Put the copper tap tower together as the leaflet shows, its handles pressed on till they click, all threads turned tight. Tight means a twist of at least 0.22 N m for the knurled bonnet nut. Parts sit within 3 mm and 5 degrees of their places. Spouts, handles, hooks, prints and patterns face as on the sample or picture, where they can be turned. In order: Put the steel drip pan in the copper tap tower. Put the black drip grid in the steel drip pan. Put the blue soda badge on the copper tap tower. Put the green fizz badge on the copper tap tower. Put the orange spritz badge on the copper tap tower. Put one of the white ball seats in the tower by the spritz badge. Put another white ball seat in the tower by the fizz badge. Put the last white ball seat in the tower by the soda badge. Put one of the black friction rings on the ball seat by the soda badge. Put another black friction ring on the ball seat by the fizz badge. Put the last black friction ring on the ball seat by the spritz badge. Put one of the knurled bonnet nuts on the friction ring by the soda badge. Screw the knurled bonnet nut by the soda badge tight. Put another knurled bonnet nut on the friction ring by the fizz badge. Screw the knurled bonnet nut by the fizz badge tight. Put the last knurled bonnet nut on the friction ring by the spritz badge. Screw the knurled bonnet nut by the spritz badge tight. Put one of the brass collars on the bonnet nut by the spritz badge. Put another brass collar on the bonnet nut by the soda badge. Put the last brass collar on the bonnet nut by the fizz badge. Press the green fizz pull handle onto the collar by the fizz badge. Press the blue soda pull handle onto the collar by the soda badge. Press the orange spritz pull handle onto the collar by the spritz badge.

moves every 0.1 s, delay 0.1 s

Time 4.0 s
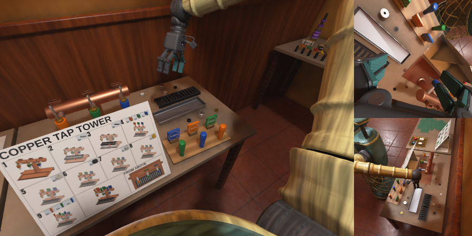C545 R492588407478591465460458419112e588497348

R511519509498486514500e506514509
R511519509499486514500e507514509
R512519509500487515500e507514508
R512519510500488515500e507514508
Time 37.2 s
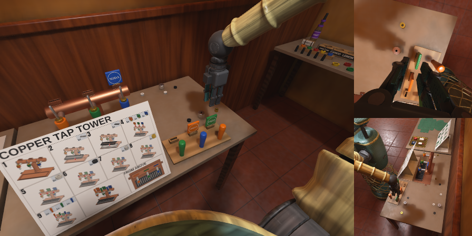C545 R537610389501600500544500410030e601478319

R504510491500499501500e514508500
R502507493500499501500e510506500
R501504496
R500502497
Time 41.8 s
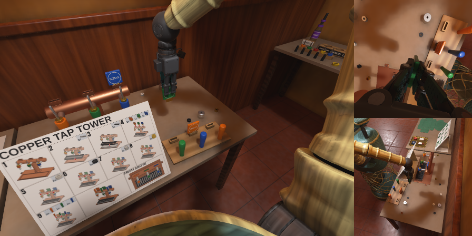C545 R484593389500600502546502411009e566471327

R450476501
R450478500
R450479498e467500502
R450479496e467501502
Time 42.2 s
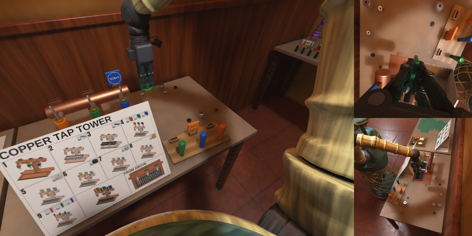C545 R462583389499600502546502411009e550470327

R450479494500499500500e466501501
R449481491499499500500
R449484489499499500500
R448486489499498500500
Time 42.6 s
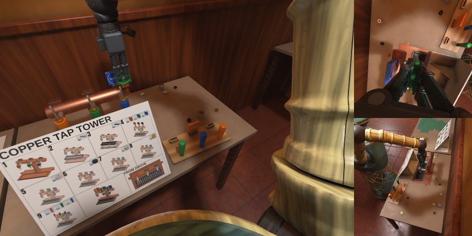C545 R439574385500600501547501412009e534471327

R448489490499497501500
R448492492499498501500
R454498495499498501500
R462503498
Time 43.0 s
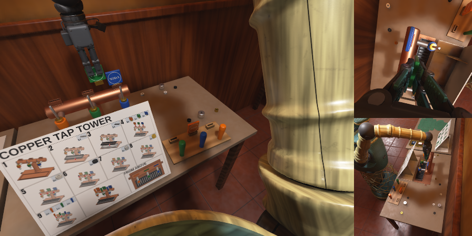C545 R417570381500600500550500413009e517475328

R477508499500498500500
R490509500
R497506500500500501500
hold
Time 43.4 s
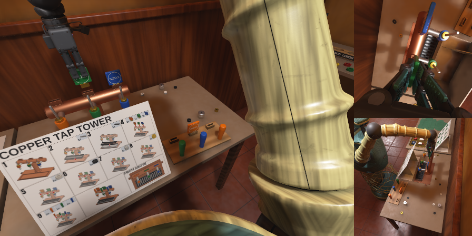C545 R408574380500600499552500415009e511478329

hold
hold
R500504499
R500509499
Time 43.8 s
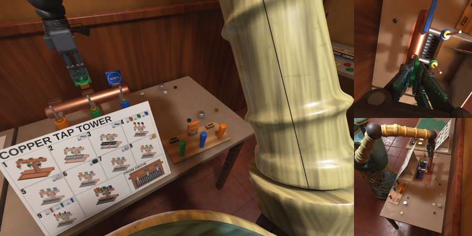C545 R408574380499600499552500414009e512478330

R500513500
R500513500
R500513500
R500512500
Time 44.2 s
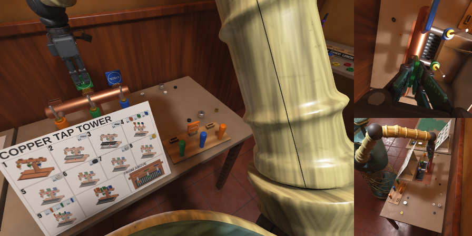C545 R408580380499600499552500414009e510480331

R500508500
hold
hold
R500499499500500500521
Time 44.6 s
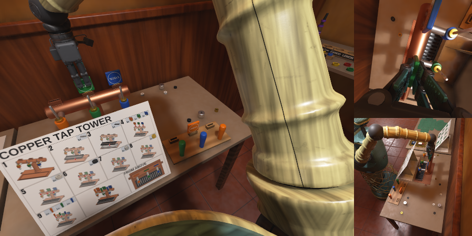C545 R408582380499600499552500414009e510480331

hold
hold
hold
hold
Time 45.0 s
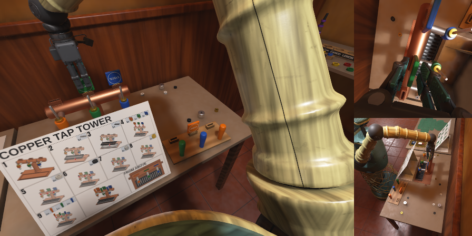C545 R408582380499600499552500414030e510480331

hold
R500489500
R501479500
R503472499
R508473499
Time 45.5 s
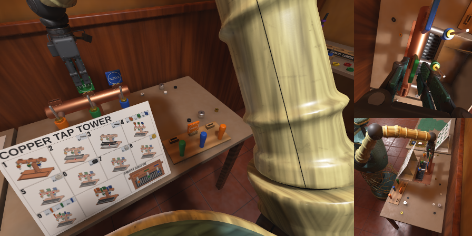C545 R408576380499600499552500414030e512478329

R519481500
R531491499500501500503
R542500499500501500503
R549506499500501500500e541490498
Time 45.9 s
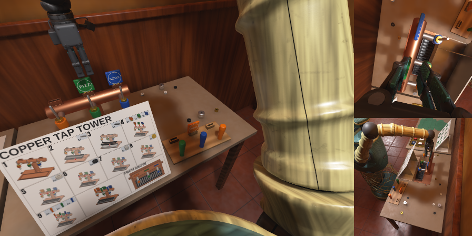C545 R418569380499600500551500414034e523473327

R551511500500501500500e542492499
R551514500500501499500e540493498
R550515499501501499500
R549517498
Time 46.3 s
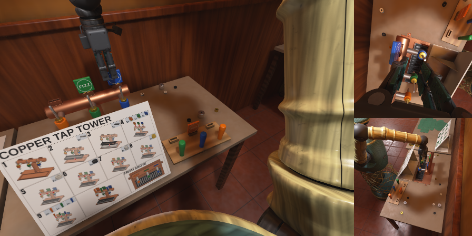C545 R441574380499600500550501413033e541469326

R548519498500501500500
R548521498
R547522497500501499500
R546523495500501499500
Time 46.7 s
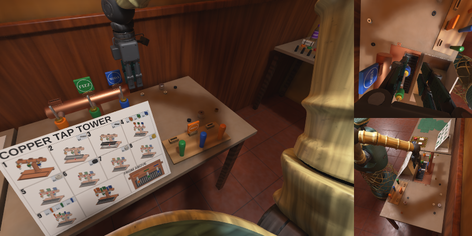C545 R462583380498600501548501413033e557469324

R546524495
R546525495
R545525495499501499500
R544526494e529506499
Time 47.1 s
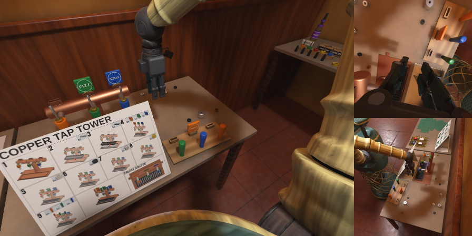C545 R482594378499600501548501412033e570470323

R544526494e529506499
R544527494
R543528494
R541529494
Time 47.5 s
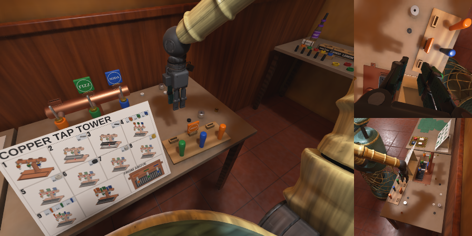C545 R502606376499600500547500412033e582473323

R535529495
R527529496500501499500
R515524498
R505517499
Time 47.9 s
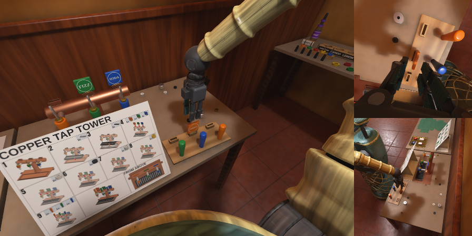C545 R516619374500600500546500411033e585475325

R501508500
R500502500
hold
hold
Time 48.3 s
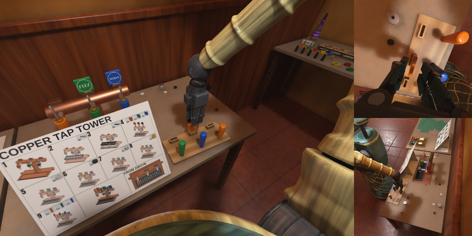C545 R517622374500600500546500411033e584476327

R499506500
R499513500
R499518500
R500519499e492507513
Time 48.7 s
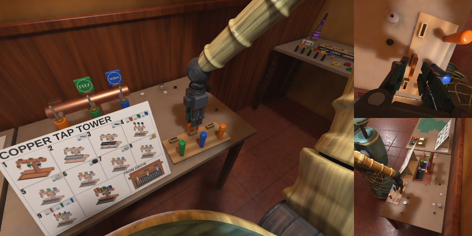C545 R517627374500600500546500411033e581477330

R500517499
R500513500
R500507500
hold
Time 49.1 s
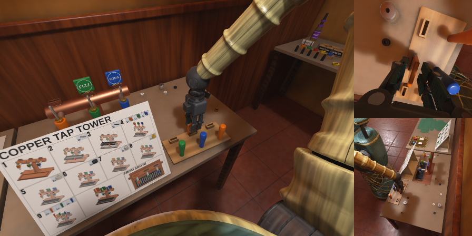C545 R517633374500600500546500411033e578479333

hold
R499499500500500500467
hold
hold
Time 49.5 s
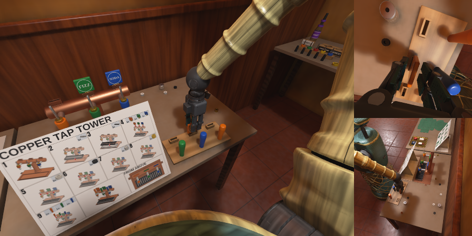C545 R517633374500600500546500411022e578479333

R500500499
hold
hold
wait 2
R500488500
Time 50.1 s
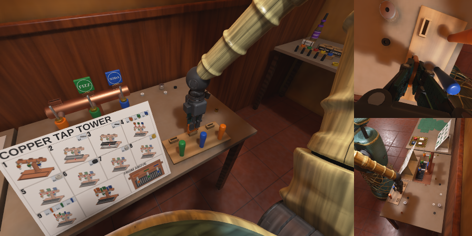C545 R517633374500600500546500411009e578479333

R500475500
R500460499
R500450500
R500444500
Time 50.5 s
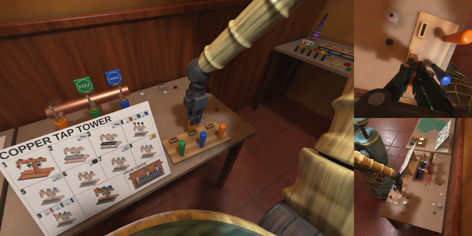C545 R517620374500600500546500411009e587475323

R499443500e526491468
R499444500e523493470
R500446500e520494473
R499453500e525503484
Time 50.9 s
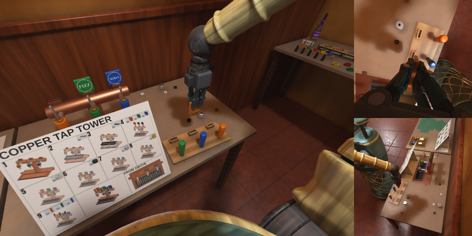C545 R517595374500600500546500411009e597471310

R499461500e538520501
R500466501e543530511
R501461501e541532512
R500450500e533528509
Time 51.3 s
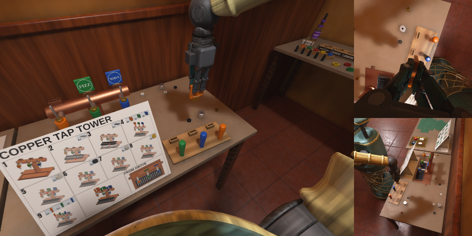C545 R517578374500600500546500411009e614481311

R499447499e523520506
R499451500e513512504
R499463501e508510506
R499475500e507513509
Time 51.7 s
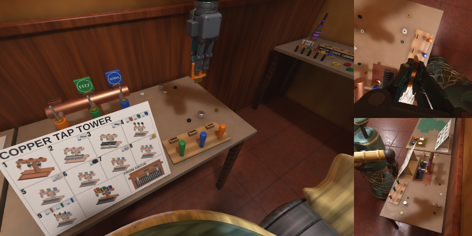C545 R517557374500600500546500411009e621488314

R499487500e505510508
Re502504504
hold
hold
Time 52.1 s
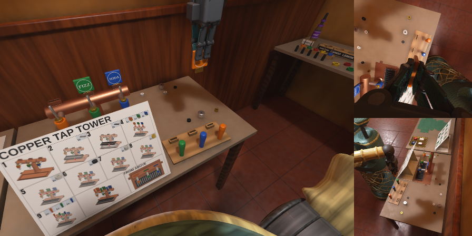C545 R517552374500600500546500411009e623491316

hold
B499500506
B496500520
B493500537
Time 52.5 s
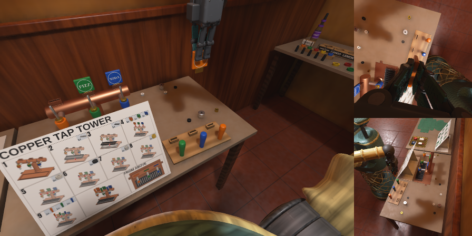C545 R517552374500600500546500411009e622491317

B490500552
R497500500 B488499562
B487499567
B487499566
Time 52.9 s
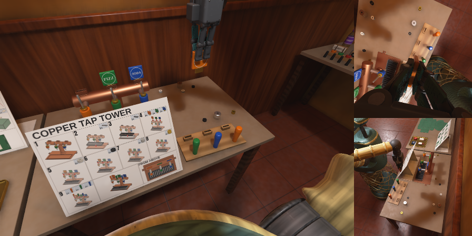C545 R516552374500600500546500411009e620490318

B488499560
B490499550
B493500535
R501499500 B496500518
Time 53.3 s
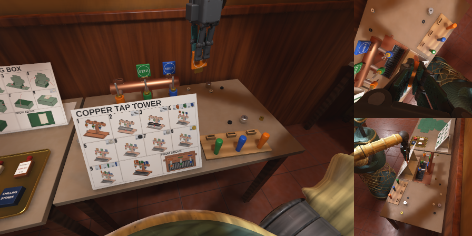C545 R516552374500600500546500411009e621490317

hold
R502499499
hold
hold
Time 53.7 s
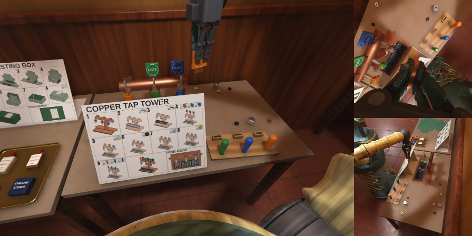C545 R517552374500600500546500411009e623491316

hold
R490502504500501500500e494503511 B500500500
R479504509500502500500e486504522
R466507516500504500500e472495524
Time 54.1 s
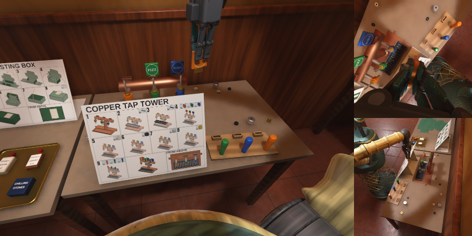C544 R514552375500600500545500411009e619491320

R458508520500505500500e460487522
R453509521500505500500
R452510522501505501500
R452510522501506501500
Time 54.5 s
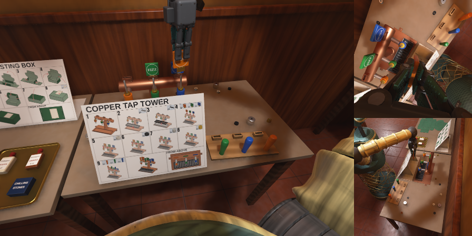C545 R496556384501600499539499408009e600485330

R452510522501506501500
R452510522501505501500e451496521
R452510522501505500500e452500521
R453510523501506501500
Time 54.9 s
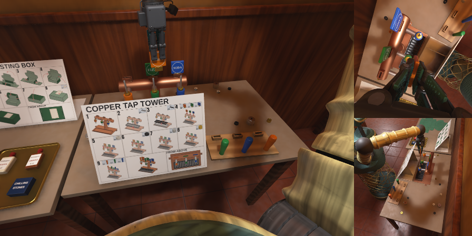C545 R475561393501600499531499405009e578483338

R452510523501506501500
R452511522501506501500e445500511
R453512522501505500500
R459513519501505500500
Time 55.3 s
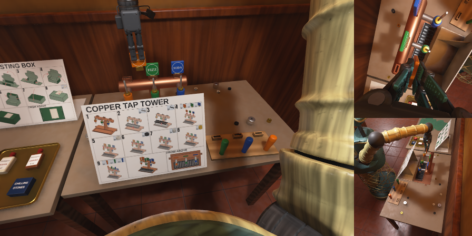C545 R454566403500600499523499403009e554484344

R466514516501504501500
R479514511
R491512505500501501500
R498506501
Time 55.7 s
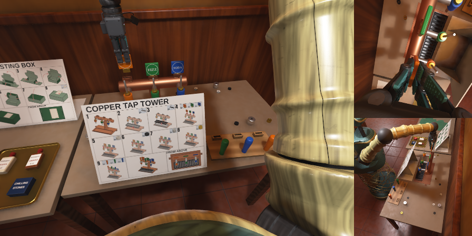C545 R442572408500600500519500402009e543488348

R500501500
hold
hold
R499505500
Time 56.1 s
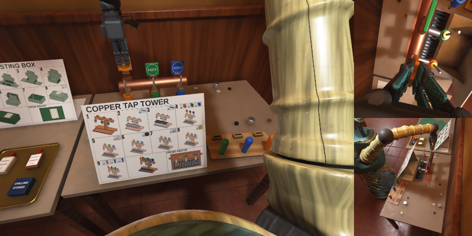C545 R442573408500600500518500402009e543488348

R499510500501500499500
R499513500
R500513499500500500500
R500512500
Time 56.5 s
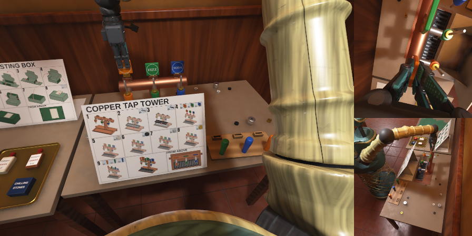C545 R441578408500600500518500402009e542489349

R500511500
R500507500
hold
hold
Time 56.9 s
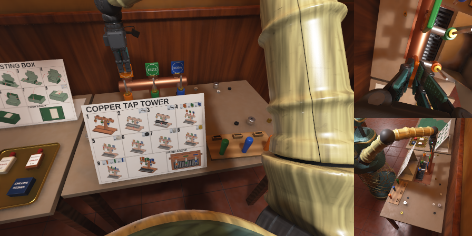C545 R441582409500600500518500402009e542490350

hold
R500500499500500500521
hold
hold
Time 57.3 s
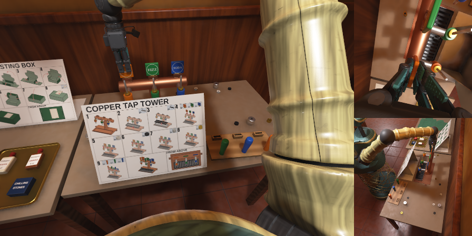C545 R441582408500600500518500402031e542490350

hold
hold
hold
R500489500
R499479499e502496496
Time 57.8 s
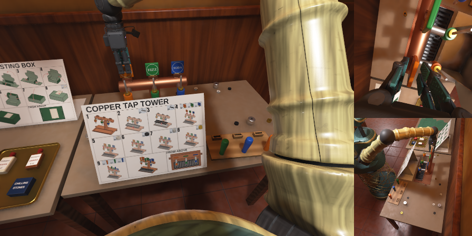C545 R442580408500600500518500402030e542489349

R497473499500501500500e500494495
R494475499500503499500e495494495
R484486499500506499500
R473499498500509499507
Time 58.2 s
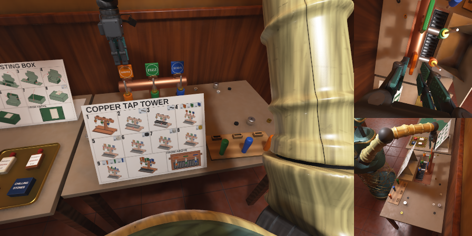C545 R438571408500600500513500401030e539487347

R464514497500513499500
R459525498500516499500
R461534499501517499500
R465540499501517499500
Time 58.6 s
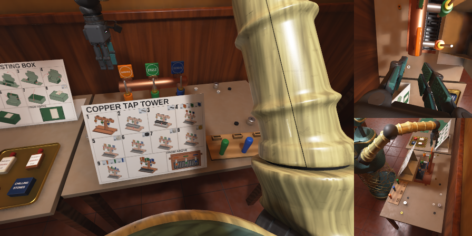C545 R422581407503600500491500400037e521491347

R470543499501517500500e464519505
R474546500501516500500e468521506
R478548500501516500500e470521505
R479548500501515501500
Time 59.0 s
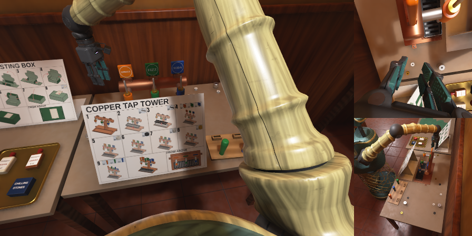C545 R410600407504600499467501406037e505500349

R481549501501515501500
R483550501501515502500
R485551501501514502500
R487549501501513502500
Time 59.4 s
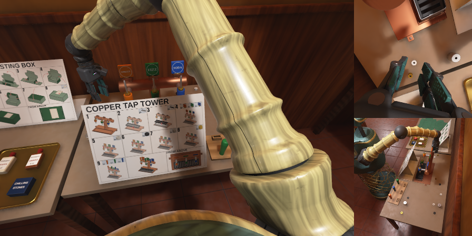C545 R402622407502600499447501415037e494510351

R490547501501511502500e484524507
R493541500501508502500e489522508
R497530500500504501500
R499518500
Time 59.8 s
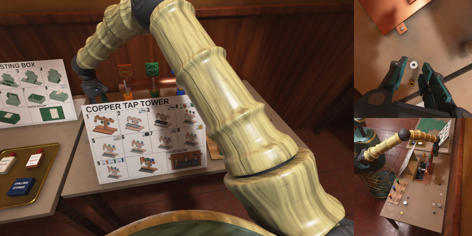C545 R399640407500600500436500423037e488519354

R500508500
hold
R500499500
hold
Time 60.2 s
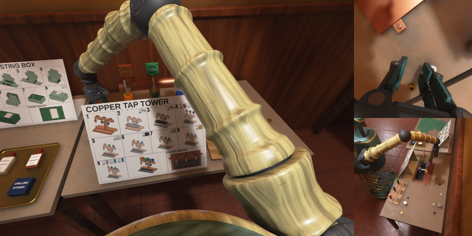C545 R399642407500600500437500423037e487521354

hold
R495496492500498500500
R490494483500494500500
R485496476500491500500
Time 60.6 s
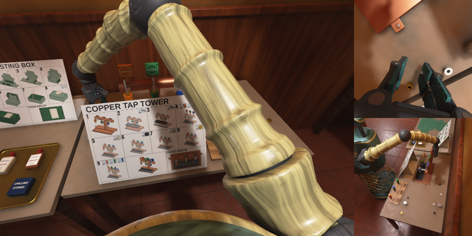C545 R397641404500600500440499420037e486519353

R484500473500490500500
R486503478500492500500
R491504485500494500500
R496503493
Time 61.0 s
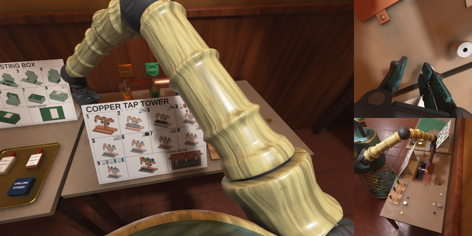C545 R391641394500600500450500413037e483518350

hold
hold
hold
R501498505500504500500
R501496510500508500500
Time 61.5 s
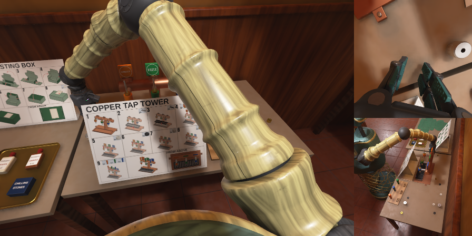C545 R391642394500600500450500413037e483518350

R501496516500512500500
R501496520501515500500
R501498521501516500500
R501500519500515500500
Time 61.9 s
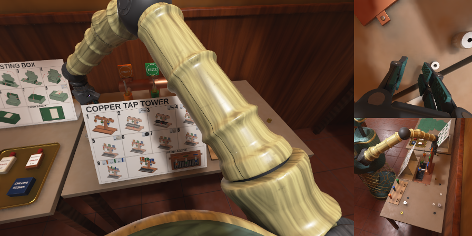C545 R391640402500600500434500425037e481520350

R501501513500511500500
R501501509500507500500
R500500504
hold
